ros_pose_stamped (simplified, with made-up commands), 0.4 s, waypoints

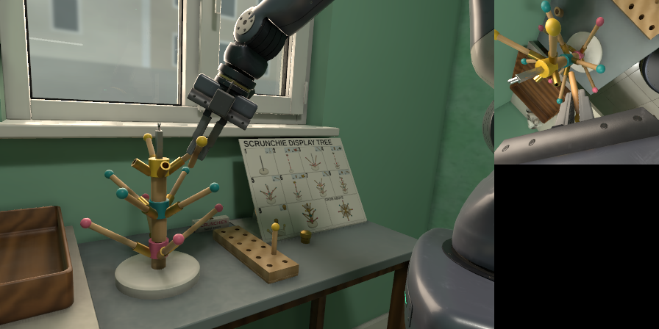R 532 33 277, 40 20 -90, -78 -44 -44, 11. Camera 178 499 357, 47 -87 -17, -87 -48 5
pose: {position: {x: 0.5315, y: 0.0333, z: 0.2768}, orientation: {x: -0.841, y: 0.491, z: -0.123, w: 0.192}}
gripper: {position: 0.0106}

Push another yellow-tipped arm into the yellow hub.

pose: {position: {x: 0.5471, y: 0.0773, z: 0.2828}, orientation: {x: -0.875, y: 0.433, z: -0.150, w: 0.159}}
gripper: {position: 0.0005}
